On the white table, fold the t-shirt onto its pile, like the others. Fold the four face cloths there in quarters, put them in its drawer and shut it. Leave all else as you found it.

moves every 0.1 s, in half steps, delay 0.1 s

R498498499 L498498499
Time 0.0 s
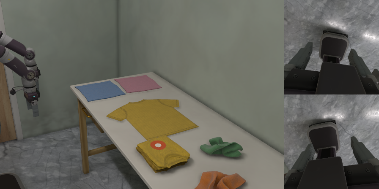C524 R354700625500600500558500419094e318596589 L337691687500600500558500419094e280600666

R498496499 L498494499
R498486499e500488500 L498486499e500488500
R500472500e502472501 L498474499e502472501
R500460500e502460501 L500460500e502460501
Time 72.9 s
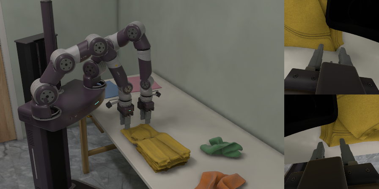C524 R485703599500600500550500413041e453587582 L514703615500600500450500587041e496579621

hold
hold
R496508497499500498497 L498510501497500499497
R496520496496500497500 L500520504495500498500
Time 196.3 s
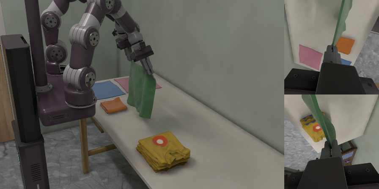C524 R517626595541587473585474547007e462536563 L491623644523597513415526454002e419534621

R473506483498500504500 L473508483498500504500
R464510478497500505500 L465510476497500505500
R459512475496500507500e495500497 L460512473496500507500e489490494
R457514474496500507500e489494492 L458514472495500509500e491488495
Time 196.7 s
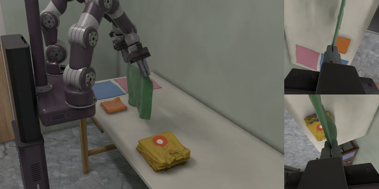C524 R511628591539588471585478547007e461535561 L485625640520597511415523453002e417533620

R455516473496500507500e489492492 L455518473495500509500
R454518472495502509500 L454520472495500509500
R454520472495502509500 L452520471495500509500
R452522471494500511500 L452522471494500511500
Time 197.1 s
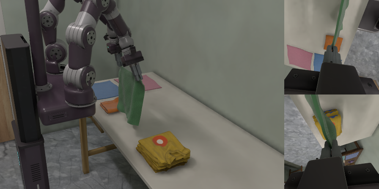C524 R502631586534589468587484547007e458534560 L476629635514599508413516453002e414531618

R454522472492500514500 L452524471492500514500
R454524475492500514500 L454524472492500514500
R456526476492500514500 L457524474491500513500
R460524478494500515500 L458522477491500513500
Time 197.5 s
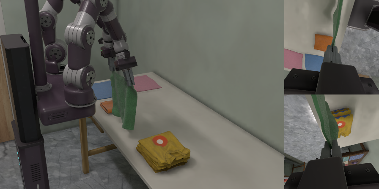C524 R492637580526589464588493548007e457534560 L466635629506600504412507452002e412531618

R463522480495500513500 L461522479492500514500
R467520482494502511500 L467520482494500511500
R474520486494502511500 L474518486495500509500
R495518497 L495518497497500505500
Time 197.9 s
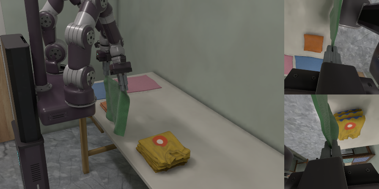C524 R485642577519590460588503548007e456535561 L459640625497600498412497452002e413532618

R517520507 L516520509
R531522515 L530522516
R535524519 L535524519
R537526520 L537528520
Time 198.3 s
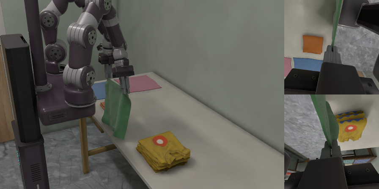C524 R490647579516590459588506547007e461539567 L463645628495600497412494452002e422535620

R537528520501498498500 L537528520
R539532521 L540530519
R540534522502500496500 L540532519502500496500
R542536523 L540536522
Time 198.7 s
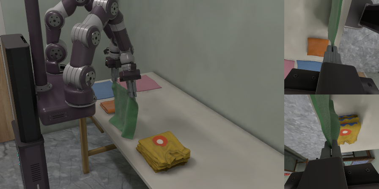C524 R498654584517590459588505547007e468546574 L472652632495600498412495452002e432540623

R545536522502500496500 L544536524502500496500
R544538524 L544538524502500496500
R546538525502498496500 L547538523
R546538525 L547538523502500496500
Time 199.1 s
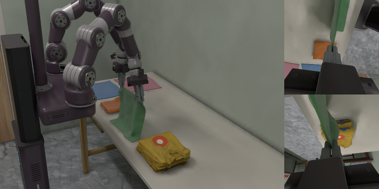C524 R507661588518590459588504547007e473552578 L480659637497600498412496452002e440546626

R546540525505500496500 L546540525502500496500
R546540525 L546540525502500496500
R546540525 L546538525502500496500
R547538523502498496500 L546538525503500495500
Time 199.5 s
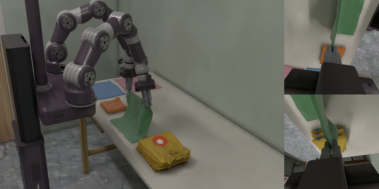C524 R517670594519590461588502547007e480561583 L490668642498600499412498452002e450554630

R546538525 L547538523
R546536525503500495500 L547536523502500496500
R544536524 L544536524502500496500
R542534523 L542534523
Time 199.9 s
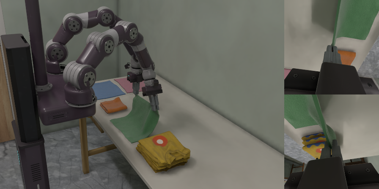C524 R527679599521590461588500547007e486572587 L500677648499600500412499452002e457564634

R542534523502498496500 L542532523502500496500
R540532522 L541530520502500496500
R539530521502500496500 L538530518502500496500
R535528519502500496500 L535528519502500496500
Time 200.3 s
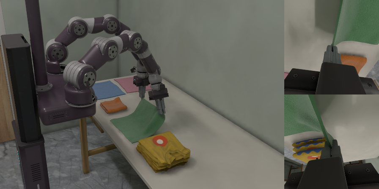C524 R536686604522590462588499548007e491583590 L509684652501600500412501452002e463574637

R532524517 L533524518502500496500
R530522516502498496500 L530522516
R526520514 L527520513502500496500
R516510509504500497500 L516512509
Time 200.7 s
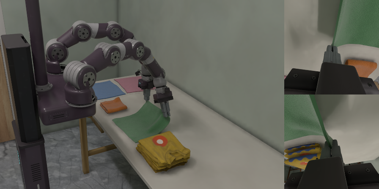C524 R543692608523590462588498548007e495595591 L517691657502600501412503452002e468585639

hold
R498496499501500498500 L498496499
R498498499
hold
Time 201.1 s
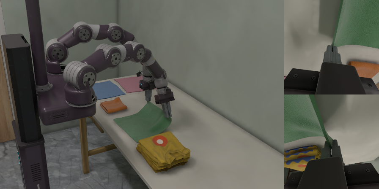C524 R544693609524590463588497548007e495596591 L518691657503600502412504452002e468586639

hold
hold
R490492492 L490494492
R483488489503498499500 L480488487
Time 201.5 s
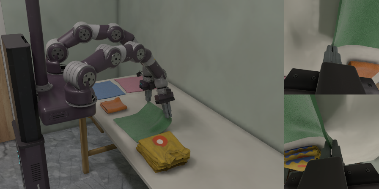C524 R544693608524590463588497548007e495595591 L517691657503600502412504452002e468585639

R477484488 L475484484499498502500
R475484487 L473484483
R475486484500498500500 L473486483499498502500
R475486484 L471486482
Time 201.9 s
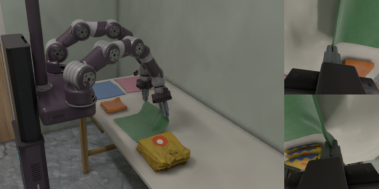C524 R539690606525590464587495549007e493588590 L512688654503600501413503451002e465579638

R473486483502498501500 L468486480499498502500
R469488481503498499500 L468488480
R468492480503500499500 L464492478
R466496479503500499500 L464494478
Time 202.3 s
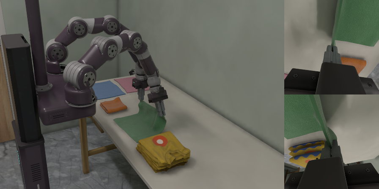C524 R534688602526590466586494550007e491583589 L506686650502600501413503450002e463575636

R466498479505500498500 L461496476499500497500
R464502478505500498500 L461500476
R464504478504500497500 L459504475501500498500
R464508478504500497500 L459508475501500498500
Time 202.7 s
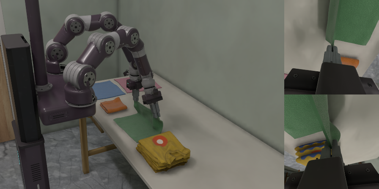C524 R527688598527591469586491550007e488577588 L498686645504600501413504450002e460570634

R464512478504500500500 L461512476500500496500
R465514476504500500500 L462514477500500496500
R467516477505500498500 L462516477501500494500
R468516480505500498500 L464520478501500494500
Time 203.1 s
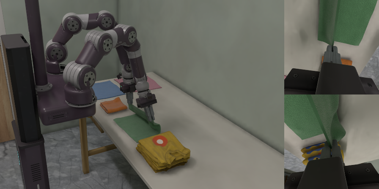C524 R520691594528592472586488550007e485576587 L490689641507600502413507451002e458569632

R468518480505500498500 L466522479501500494500
R469520481505500498500 L468522480501500494500e490514490
R471522482505500498500e492510498 L468522480502500492500e486516488
R473520483505498498500e501506503 L469524481501500494500e490518490
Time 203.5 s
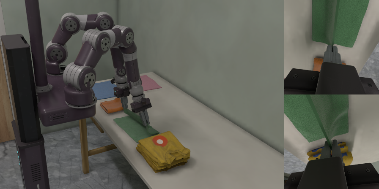C524 R512696590530592476586485549007e481577585 L482695636513599503414512451002e455571629

R475520484505498498500e503502506 L471524482501500494500e491520491
R475524484505500498500e503506506 L472526485500500496500e493522492
R478524486 L474524486500500496500
R478522486503500499500 L477522488500500496500
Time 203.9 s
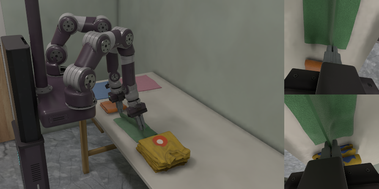C524 R507701587531593480585482549007e481579587 L477700633516599503414516451002e454575628

R480520487504500497500 L477522488500500496500
R482518488504500497500 L477520488502500496500
R483518489504500497500 L479518488502500496500
R485516490 L482516490502500496500
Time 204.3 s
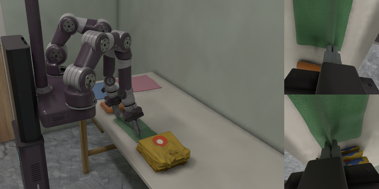C524 R504705585532593482585480549007e479582586 L473705631519598504415518451002e455578627

R490508492503498499500 L489510494
hold
hold
hold
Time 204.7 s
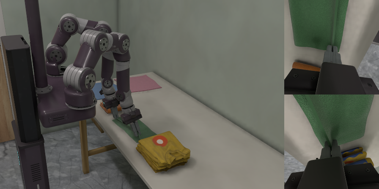C524 R503707584533593483585479549007e478584585 L472707630520598504415519451002e455581626

R499500497 L493500496499500497500
R499502497503500499500 L489502496
R499502497505500498500 L487504495502500496500
R497500496505500498500 L485504494502500496500
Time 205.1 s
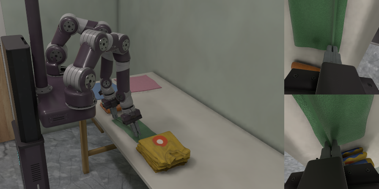C524 R503707584533593485584478549007e477585584 L470707629522597504416521451002e455582626

R497500496505500498500 L483504493
R497502496503500499504 L485504494501500498510
R496500495503500499500 L486502497501500498509
R493496496503500499511 L490498497501500498510
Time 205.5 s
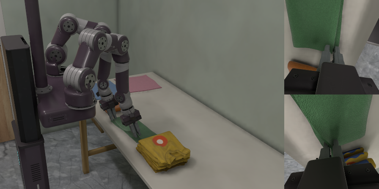C524 R502708583534593487584476548011e477585583 L468708628523597505416523451012e454582625

R491494495 L491496495
R491496495500500500511 L490496492500500500514
R491496495 L489496494
R489496494500500500511 L491496495500500500511
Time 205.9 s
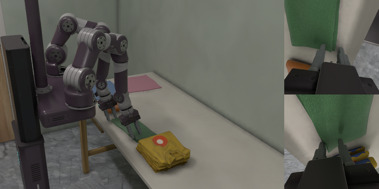C524 R500707582534593488584476548033e475584582 L466707627524597505416523451032e454582625

R490496492 L491496495
R492496493 L489496494
hold
R496498498
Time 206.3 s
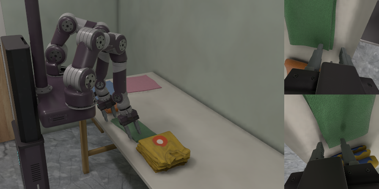C524 R499706581534593488584475548044e474584581 L464707626524597505416523451043e453582624

hold
hold
R500494500501508503500 L502482505499500506500
R500490500503516504500 L503468511498500512500
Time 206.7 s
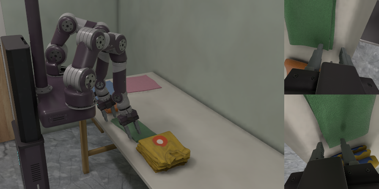C524 R499706581533594488585476546044e475583581 L464706627522597505416522451043e453580624

R502488501503520506500 L505460516499500515500
R502488501505522507500 L503458520498500517497
R504486502507524508500 L505454523496500516497
R504486502507526508500 L504454525497500514500
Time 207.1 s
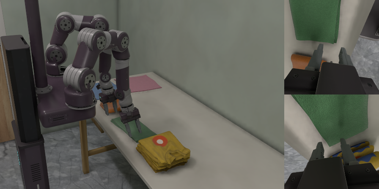C524 R500704582526596486593479531044e478580581 L465697631511599502414511451040e451571628

R503486499504528509500 L504454530499500515500
R504486500506530510500 L502454533499500515500
R505486503506530510500 L501456539498498512500
R505486503507532508500 L501460544498500508500
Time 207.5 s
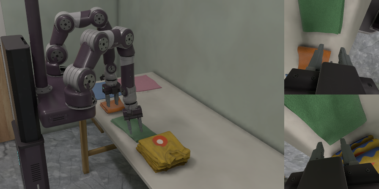C524 R501701582516598486598485510044e484576582 L466688638502600501413502450040e448563632

R504488502507532508500 L498466549498500504497
R505490503508532511500 L496468553
R507492504509534509500 L493472555
R509494505508536507500 L492476560
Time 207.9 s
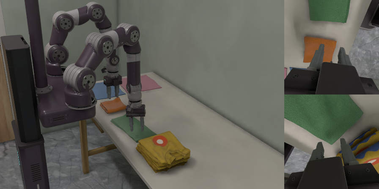C524 R502699583507599488598492484044e490573582 L466681649500600499413500450037e443559638

R509496505505536503500 L491478561
R509496505506538501500 L491480566
R509498505507538499500 L490484565
R510500508507538499500 L489488567
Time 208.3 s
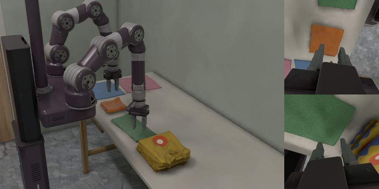C524 R504698585503600491592494461044e493572582 L464677661500600499413500450037e440557643

R510502508506536501500 L487490566
R511500506506534501500 L488492564
R511502506506534501500 L489494562
R511502506507532499500 L488494560
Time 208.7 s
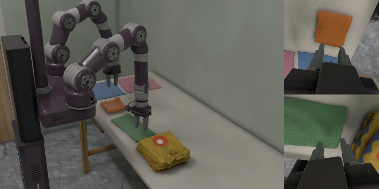C524 R507698586501600495578496438044e496573581 L462676675500600499413500450037e437558650

R511502506505530498500 L489494558
R509502505504528500500 L489494553
R506502506504526500500 L489496549
R507502504504522500500 L490496543
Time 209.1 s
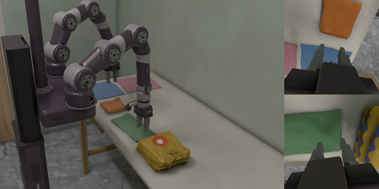C524 R509699588500600498562499422044e498574580 L460675687500600499413500450037e434560657

R502502501503512499500 L494498524
hold
R499498497
hold
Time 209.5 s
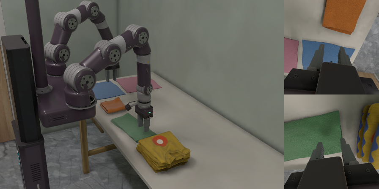C524 R510700589500600500556500417044e498574579 L459675692500600500413500450037e433561660

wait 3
L499498497
hold
hold
R498510499500502500500
R498522499500504500500
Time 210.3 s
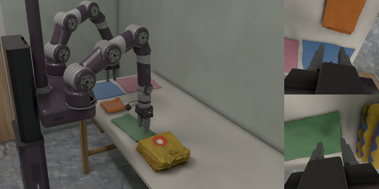C524 R510700589500600500556500417044e499575580 L459675692500600500413500450037e433561660

R500526500 L499498497
R500526500500502500500
R500526500500504500500
R498524499
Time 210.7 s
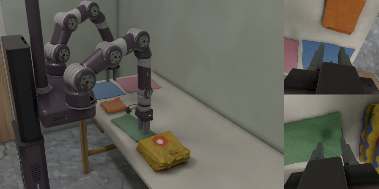C524 R510706589500600499554500416044e500581581 L459675692500600500413500450037e433561660

R498518499
R498512499
R498508499
R499508497
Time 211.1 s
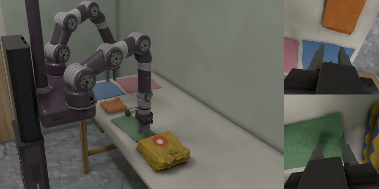C524 R510709589500600499553500415044e501583582 L459675692500600500413500450037e433561660

R499508497
R498508499502502501494
R496508503
R495508504500500500492
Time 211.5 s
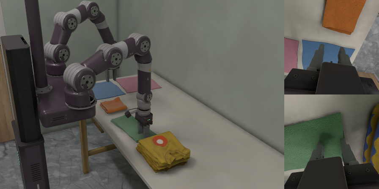C524 R510710589500600500553500415041e501584582 L459675692500600500413500450037e433561660

R494508506
R494506506500500500493
R493506505
R494508503500500500495
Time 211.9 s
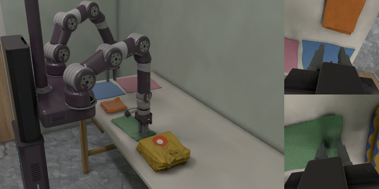C524 R509711591500600500553500415027e500585583 L459675692500600500413500450037e433561660

R494506503
R494506503500500500493
R493508505
R494508503500500500494
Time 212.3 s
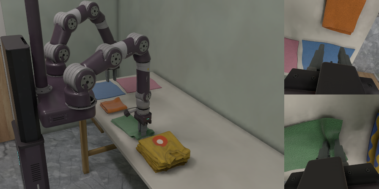C524 R508711592500600500553500415017e499585584 L459675692500600500413500450037e433561660

R494508503
R494506503502500501495
R494506503
R495508502
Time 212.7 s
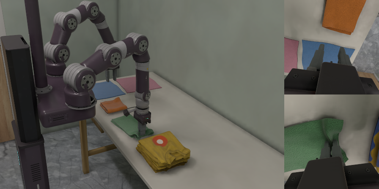C524 R508710593500600500553500415008e499585585 L459675692500600500413500450037e433561660

hold
hold
hold
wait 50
R496498500
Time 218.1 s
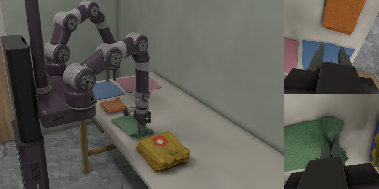C524 R507711593500600500553500415008e498585585 L459675692500600500413500450037e433561660

R493488501
R493482505
R493476505
R493472505
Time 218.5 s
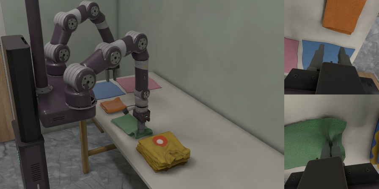C524 R506708594500600500553500415007e497583585 L459675692500600500413500450037e433561660

R492470507498498499500
R492470511
R488472514496500498500
R486474517495500497500
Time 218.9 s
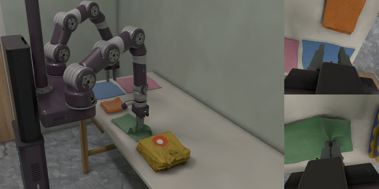C524 R504701597501600499553499415007e493576586 L459675692500600500413500450037e433561660

R484476521494500494500
R481478522494498494500
R479480525493498496500
R478482527493500496500
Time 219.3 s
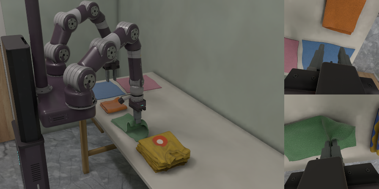C524 R501697601504600495554493416007e488573589 L459675692500600500413500450037e433561660

R478484527493500496500
R485492515495498497500
R495496504
R499500497500500500500
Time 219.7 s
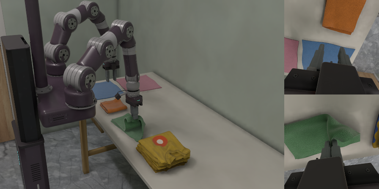C524 R498695606507599490554488417007e481572592 L459675692500600500413500450037e433561660

hold
hold
hold
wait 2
R505502491502500501500
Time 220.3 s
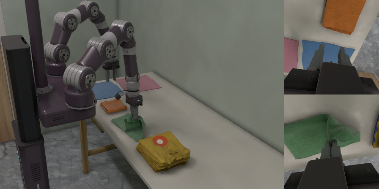C524 R498695606507599490554488417007e482572592 L459675692500600500413500450037e433561660

R510506482504502502500
R512510477505502503500
R515512476505502503500
R516514475505502503500
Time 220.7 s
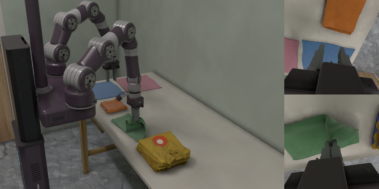C524 R500696603505600492553491416007e484573591 L459675692500600500413500450037e433561660

R517516473505502503500
R517518473505500503500
R516520475505500503500
R513522475505500503500
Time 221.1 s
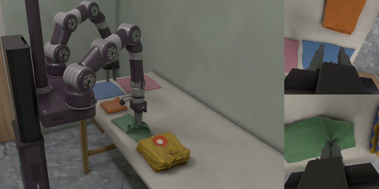C524 R504700598502600496553496415007e492576587 L459675692500600500413500450037e433561660

R512524477505500503500
R512524482
R509526484504500502500
R507524488
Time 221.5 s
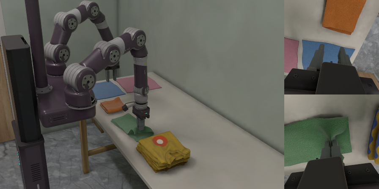C524 R507706594500600499553499415007e497581585 L459675692500600500413500450037e433561660

R506518489502500501505
R503508490500500500500
R503498490501500498517
R505494491
